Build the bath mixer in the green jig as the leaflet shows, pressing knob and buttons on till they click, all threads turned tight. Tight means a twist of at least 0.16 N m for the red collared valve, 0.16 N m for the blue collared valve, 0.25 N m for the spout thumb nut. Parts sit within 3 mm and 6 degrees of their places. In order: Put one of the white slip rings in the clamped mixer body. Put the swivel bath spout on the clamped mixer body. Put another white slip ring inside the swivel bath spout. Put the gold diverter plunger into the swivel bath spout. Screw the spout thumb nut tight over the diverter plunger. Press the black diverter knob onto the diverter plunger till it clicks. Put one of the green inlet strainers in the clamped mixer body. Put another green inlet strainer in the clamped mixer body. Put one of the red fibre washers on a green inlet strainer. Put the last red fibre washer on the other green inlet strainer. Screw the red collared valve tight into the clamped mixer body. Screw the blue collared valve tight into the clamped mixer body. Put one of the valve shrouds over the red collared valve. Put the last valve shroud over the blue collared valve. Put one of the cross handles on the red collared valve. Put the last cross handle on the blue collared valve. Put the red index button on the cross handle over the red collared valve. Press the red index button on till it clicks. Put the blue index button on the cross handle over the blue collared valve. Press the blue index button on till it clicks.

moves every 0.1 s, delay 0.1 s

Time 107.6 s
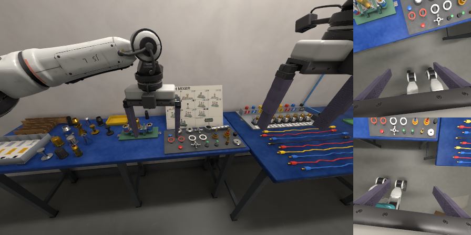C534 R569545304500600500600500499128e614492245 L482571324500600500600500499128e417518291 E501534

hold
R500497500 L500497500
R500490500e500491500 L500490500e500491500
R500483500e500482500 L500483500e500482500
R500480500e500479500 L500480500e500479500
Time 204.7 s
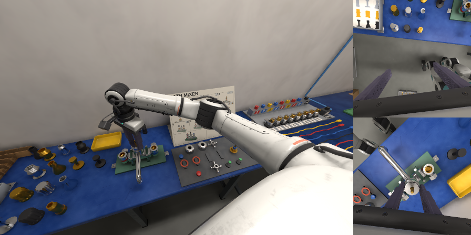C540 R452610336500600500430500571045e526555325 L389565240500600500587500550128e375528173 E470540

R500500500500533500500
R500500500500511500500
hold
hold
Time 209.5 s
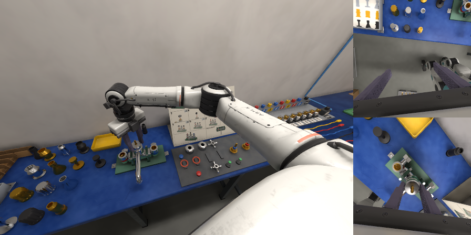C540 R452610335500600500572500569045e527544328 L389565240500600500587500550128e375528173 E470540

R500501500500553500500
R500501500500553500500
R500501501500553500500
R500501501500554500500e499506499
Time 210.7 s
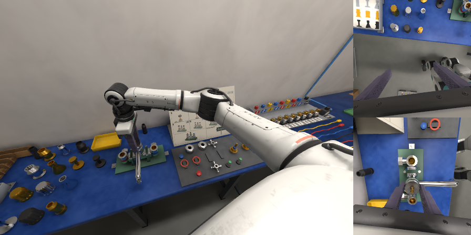C540 R452610336500600500490500400045e527548327 L389565240500600500587500550128e375528173 E470540

R501501500500553500500e499508498
R501501500499553500500
R501501499499553500500
R501501499500554500500
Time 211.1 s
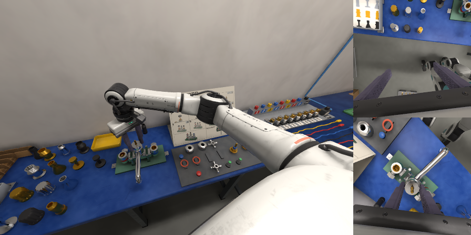C540 R452610336500600500421500438045e526551326 L389565240500600500587500550128e375528173 E470540

R501501499500554500500
R501501499500553500500
R500501499500551500500
R500501499500544500500
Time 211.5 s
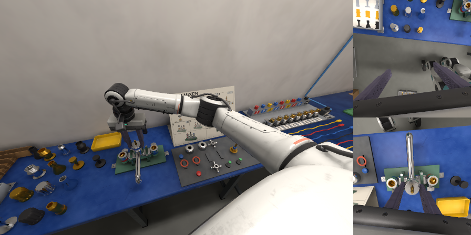C540 R452610336500600500401500515045e526553326 L389565240500600500587500550128e375528173 E470540

R500501499500536500500
R500501499500530501500
R500501499500527501500
R500500500500526500500
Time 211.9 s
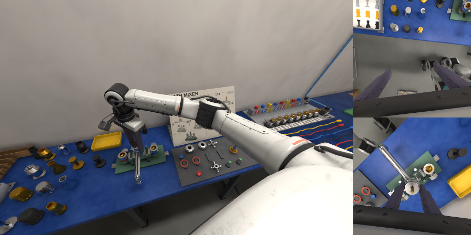C540 R452610336500600500421500561046e526555325 L389565240500600500587500550128e375528173 E470540

R500500500499523500490
R500500500499516500490
R500500500500511500490
R500500499500508500500
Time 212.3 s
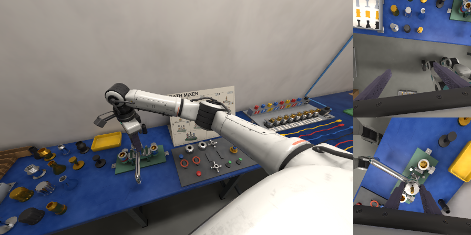C540 R452610336500600500441500581046e526556325 L389565240500600500587500550128e375528173 E470540

R500500500500506500500
R500500500500506500500
R500500500500506500500
hold
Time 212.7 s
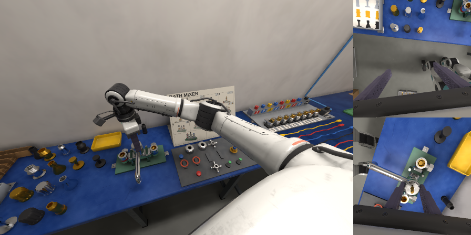C540 R452610336500600500449500586045e526556325 L389565240500600500587500550128e375528173 E470540

hold
R500500500500502500512
hold
hold
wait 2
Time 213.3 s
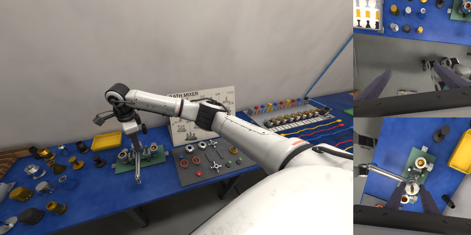C540 R452610336500600500451500587057e526556325 L389565240500600500587500550128e375528173 E470540

hold
R500500500500496500500
R500500500500477500500
R500500500500456500500e501498501
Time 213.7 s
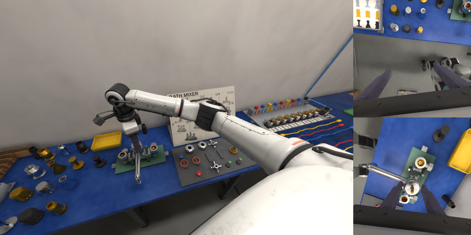C540 R452610336500600500445500583057e526555325 L389565240500600500587500550128e375528173 E470540

R500500500500447500500
R500500500500445500500
R500499500500445500500
R500500500500446500500
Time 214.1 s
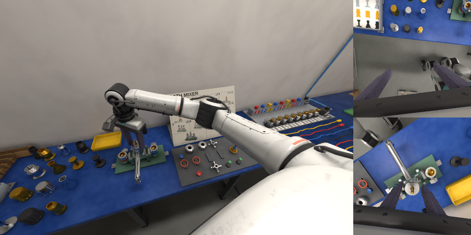C540 R452610336500600500402500519057e526553326 L389565240500600500587500550128e375528173 E470540

R500500501500446500500
R500500500500445500500
R500500500500445500500
R500500500500449500500
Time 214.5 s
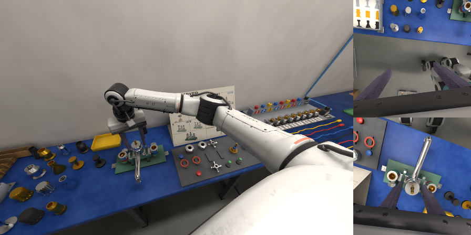C540 R452610336500600500420500440057e526550327 L389565240500600500587500550128e375528173 E470540

R500500500500468500500
hold
hold
hold
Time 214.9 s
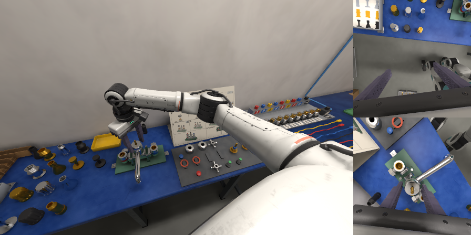C540 R452610336500600500449500414057e526549327 L389565240500600500587500550128e375528173 E470540

R500500500500500500460
R500500500500500500460
R500500500500500500460
R500500500500500500460
R500500500500500500490
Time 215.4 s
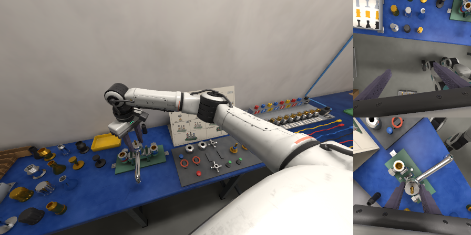C540 R452610336500600500449500414045e526549327 L389565240500600500587500550128e375528173 E470540

R500500500500500500490
R500500500500504500490
R500500500500511500500
R500500500500517500500
R500500500500499500500
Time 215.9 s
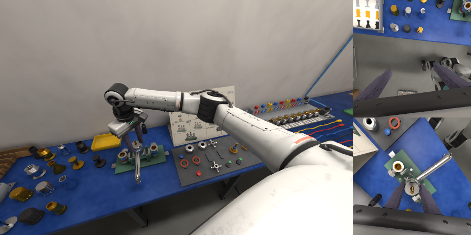C540 R452610336500600500440500420045e526549327 L389565240500600500587500550128e375528173 E470540

hold
hold
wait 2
R500500500500502500500
R500500500500506500500
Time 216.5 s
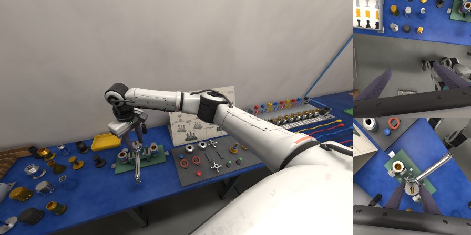C540 R452610336500600500444500417045e527549327 L389565240500600500587500550128e375528173 E470540

R500500500500510500500
R500500500500512500500
hold
R500500500500505500500
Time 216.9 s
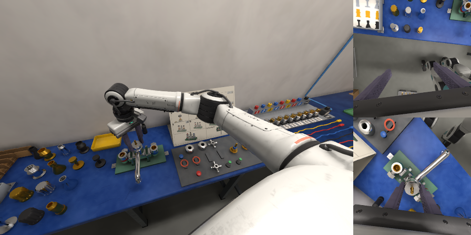C540 R452610336500600500437500422045e527550327 L389565240500600500587500550128e375528173 E470540

hold
hold
R500500500500502500512
hold
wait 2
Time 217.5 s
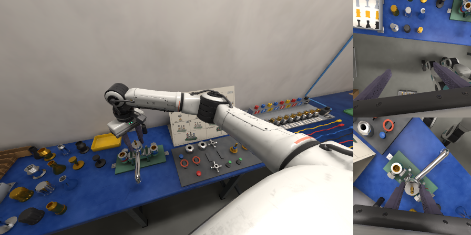C540 R452610336500600500436500423051e527550327 L389565240500600500587500550128e375528173 E470540

hold
hold
hold
hold
R500490500
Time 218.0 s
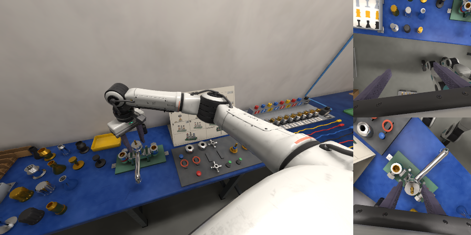C540 R452610336500600500435500424057e527550327 L389565240500600500587500550128e375528173 E470540

R500479500
R500471500
R500470500
R504473500
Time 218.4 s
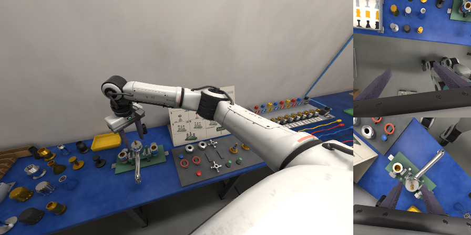C540 R452601336500600500435500424057e526544328 L389565240500600500587500550128e375528173 E470540

R509480501e507487504
R521487504500499500500e519488508
R533493505500497500500e531494510
R543499506500492500500e542501510
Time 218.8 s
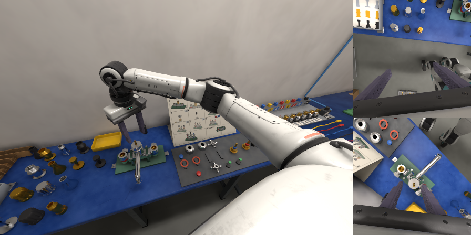C540 R459593337500600501436501423057e535540331 L389566240500600500587500550128e375528173 E470540

R548503507499488500500e547504508
R549506507499485499500e547503505
R547506507500482499500e547504501
R546507506500482499500e545504498
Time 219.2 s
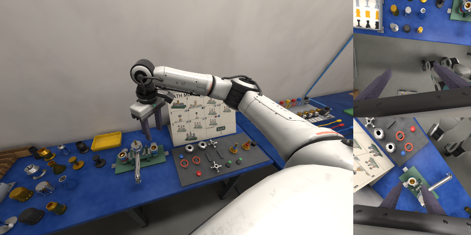C540 R480594339500600501452501412057e556542333 L389565240500600500587500550128e375528173 E470540

R546507506499482499500
R546507506499482499500
R546507507500482500500
R546507507500481499500
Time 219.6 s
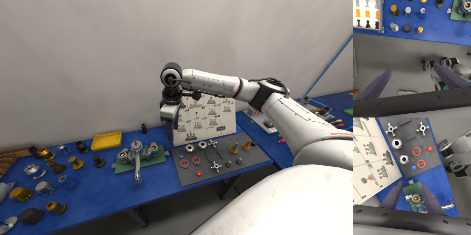C540 R500597342500600501479501402057e576542329 L389565240500600500587500550128e375528173 E470540

R546507507500481499500
R546507506499482499500
R546507506499482500500
R545507507500482500500
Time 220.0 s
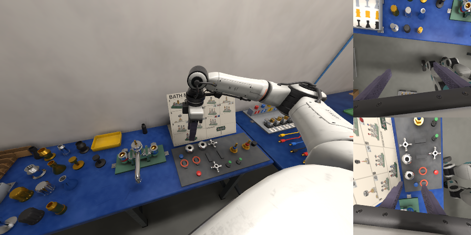C540 R521600345500600500507500400057e594542321 L389565240500600500587500550128e375528173 E470540

R546507507500482499500
R546507506500481499500
R546507506500481500500
R546507507500482500500
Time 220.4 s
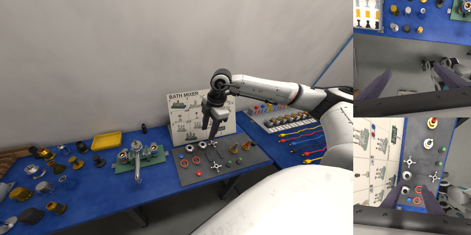C540 R541603348500600501535501406057e609539310 L389565240500600500587500550128e375528173 E470540

R546507507500482499500
R545507507500481499500
R545506506500481500500
R546507506500482500500
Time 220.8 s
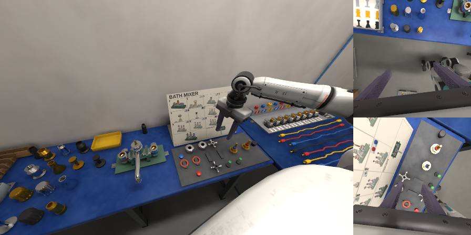C540 R561606351500600500560501420057e618535298 L389565240500600500587500550128e375528173 E470540

R546507507500482499500
R546507507500481499500
R546507507500481500500
R548508506500483500500
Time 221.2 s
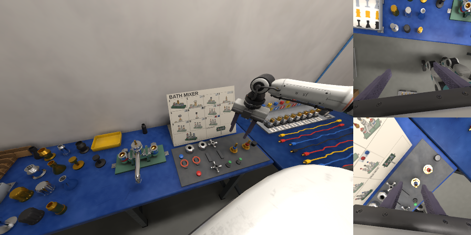C540 R582610353500600500579500439057e623531290 L389565240500600500587500550128e375528173 E470540

R549509507500485499500
R546511507500488499500
R540513506500493499500
R531515504500497499500
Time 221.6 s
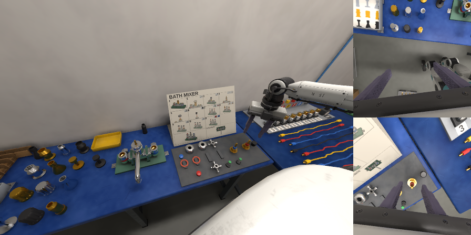C540 R603614356500600500590500456057e624529287 L389565240500600500587500550128e375528173 E470540

R522518503
R511521502501499500500
R504521500
R500517500
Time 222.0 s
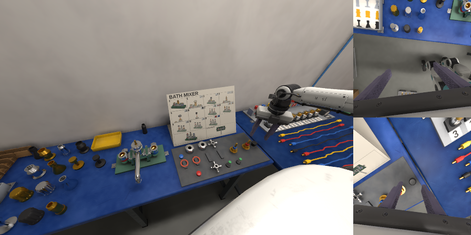C540 R611623357500600500591500459057e624530288 L389565240500600500587500550128e375528173 E470540

R500512500
R500506500
hold
R499500500
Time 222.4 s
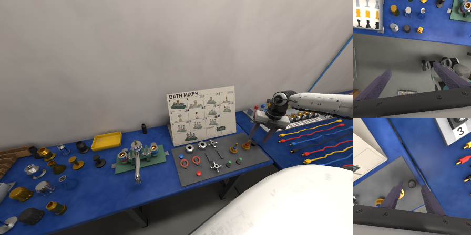C540 R611627357500600500591500459057e623530289 L389565240500600500587500550128e375528173 E470540

hold
hold
hold
R500507500
R500514499
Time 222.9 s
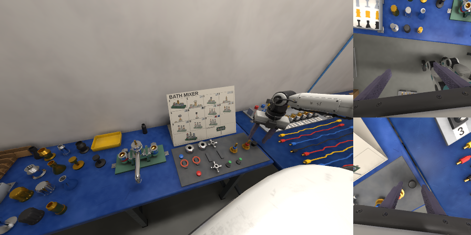C540 R611627357500600500591500459057e623531289 L389565240500600500587500550128e375528173 E470540

R500517499
R501517500
R501513500
R500508500
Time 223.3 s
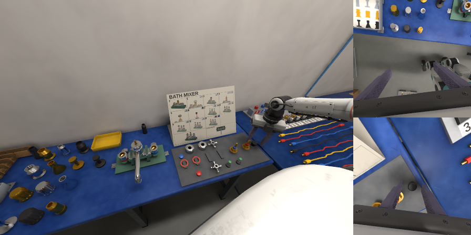C540 R611635357500600500591500458057e622532292 L389565240500600500587500550128e375528173 E470540

R500504500
hold
hold
hold
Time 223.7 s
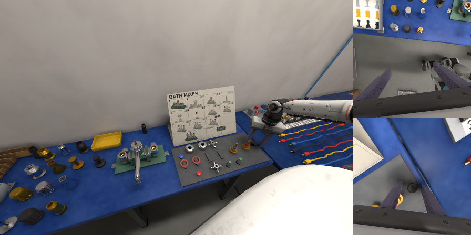C540 R611636357500600500591500459057e622533292 L389565240500600500587500550128e375528173 E470540

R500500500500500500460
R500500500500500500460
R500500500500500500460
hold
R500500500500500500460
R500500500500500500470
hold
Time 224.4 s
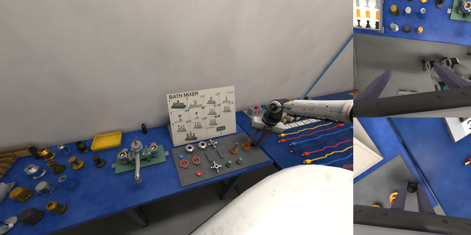C540 R611636357500600500591500459026e622532292 L389565240500600500587500550128e375528173 E470540

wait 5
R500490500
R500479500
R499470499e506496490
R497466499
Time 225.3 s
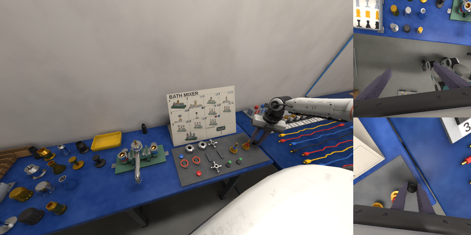C540 R611630357500600500591500459027e623531289 L389565240500600500587500550128e375528173 E470540

R491465499
R483468497499500500500
R472473497
R464477495
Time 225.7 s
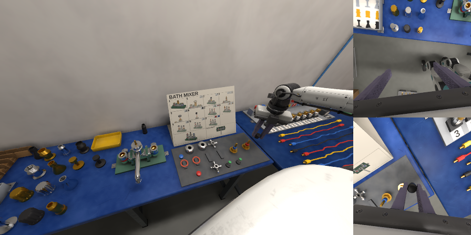C540 R605615356500600500591500458026e625529286 L389565240500600500587500550128e375528173 E470540

R456482494500499500500
R451486494
R449490493499498501500
R448492493499498501500
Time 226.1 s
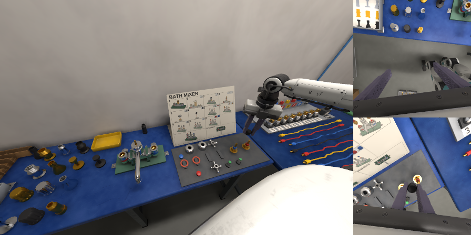C540 R585608354501600501591500459026e623531290 L389565240500600500587500550128e375528173 E470540

R448493493500498500500
R448493493500498500500
R448493492500498501500
R448492493500498501500
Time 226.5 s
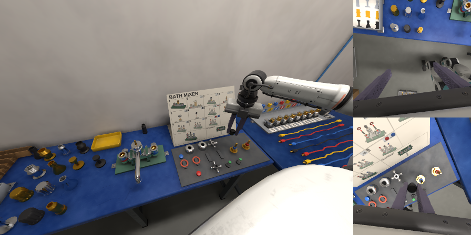C540 R562604351501600500593499462026e616536301 L389565240500600500587500550128e375528173 E470540

R448492493499498500500
R448492493499498500500e471509531
R449493493500498501500
R449492493500498501500
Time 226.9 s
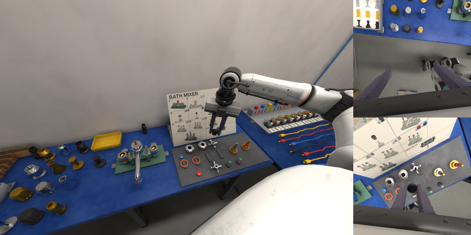C540 R539601347501600500594499465026e603540315 L389565240500600500587500550128e375528173 E470540

R448492492500498500500
R448492493500498500500
R448493493500498501500
R449493492500498501500
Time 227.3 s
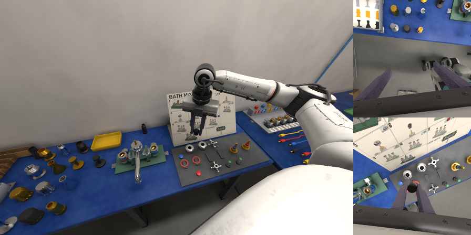C540 R516597344501600500595499468026e585543326 L389565240500600500587500550128e375528173 E470540

R449492493500498500500
R448492493500498500500e453497513
R448492493501498501500e452491510
R448492493501498501500e455486506
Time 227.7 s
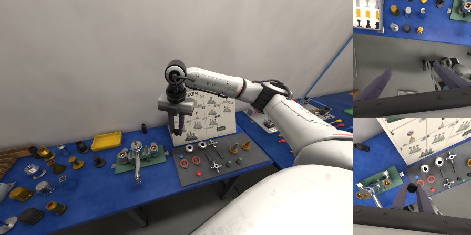C540 R493594341501600499596499471026e563542332 L389565240500600500587500550128e375528173 E470540

R448493493500498501500e452485503
R449493493500498501500e452491499
R452495493500498501500e454494496
R455496493e456495493
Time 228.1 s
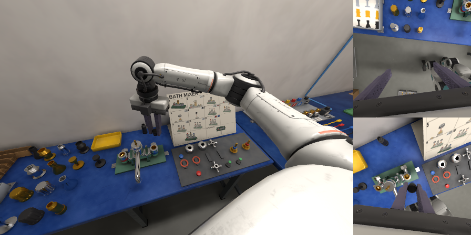C540 R470590338501600499596499474026e541537332 L389565240500600500587500550128e375527173 E470540

R461501494e464497492
R468504496e471498492
R479510498e482503494
R487514499e489507496
